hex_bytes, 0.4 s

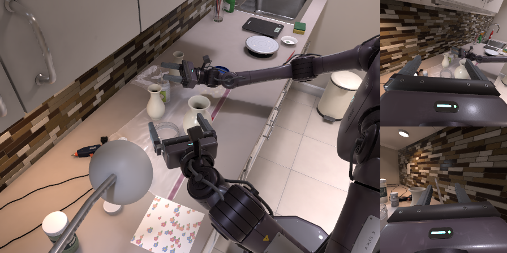R -69 663 962, -93 -30 -23, -18 -18 97, 55. L -11 496 503, -32 11 94, 95 2 32, 110. Camera 827, 3 71 71, 100 -4 0

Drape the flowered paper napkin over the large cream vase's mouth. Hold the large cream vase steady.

7FE80C7D380080080080255F8778C693257168F8AE
